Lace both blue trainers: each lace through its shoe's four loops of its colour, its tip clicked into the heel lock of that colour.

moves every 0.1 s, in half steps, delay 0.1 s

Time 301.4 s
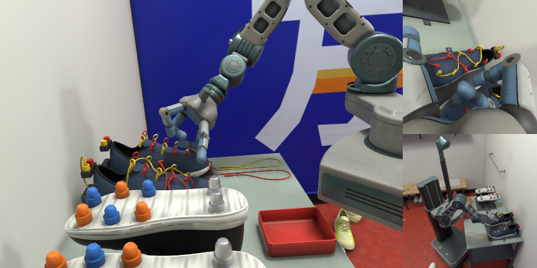C520 R475573430434560455442497581090t500376638i520500625m500485610r479500624e560479457

Rm500495494
Rm500495494
Rm500495493
hold
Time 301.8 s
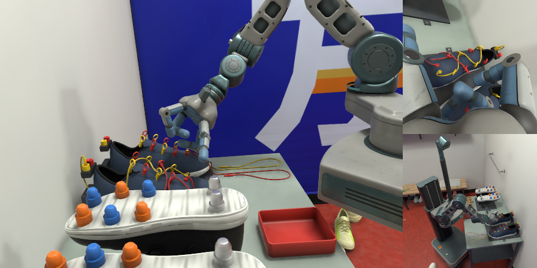C520 R475573430434560455442497581086t500374636i520500625m500479602r479500624e560479457

hold
R496504497498500498500
R492508497
R487514494499502496500
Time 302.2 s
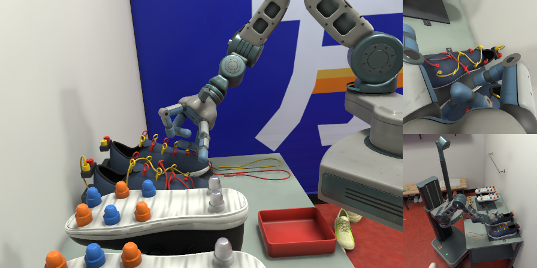C520 R474573430435561455442498581083t500374636i520500625m500476598r479500624e559479457

R485520492499504496500
R481524489499504494500
R481524491499504494500
R481524491497504494500
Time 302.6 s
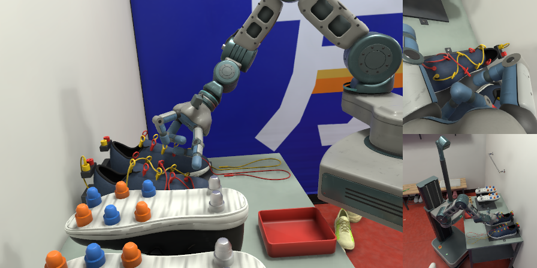C520 R471578428436563456444501583083t500374636i520500625m500476598r479500624e555481457

R481524491497504494500e480522495
R481520489e483518494
R487516490
R487514492500500498500
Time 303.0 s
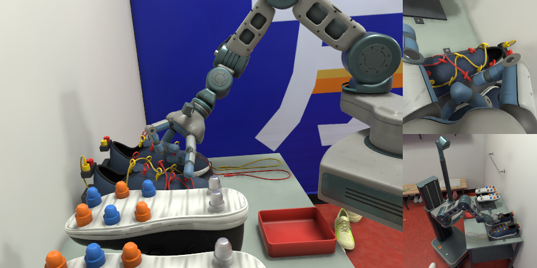C520 R467582426437564456445504584083t500374636i520500625m500476598r479500624e550485455

R489510494
R494508497
R496504497
hold
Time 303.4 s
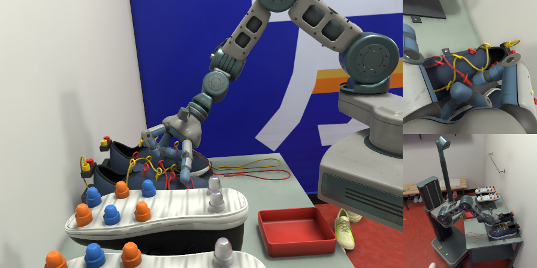C520 R465585425438565456445505584083t500374636i520500625m500476598r479500624e547486455

hold
R500500500
hold
Ri495500502r505500502
hold
Ri495500502r505500502
